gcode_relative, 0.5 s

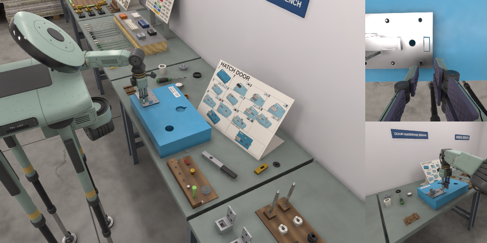R 496 173 145, 2 2 -100, -3 -100 -2, 22. Base. Camera 153 -980 1042, 33 67 -67, 89 -45 0

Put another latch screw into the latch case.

G91 G1 X32.2 Y-108.5 Z2.3 A-0.1 B0.1 C-22.3 S22.4
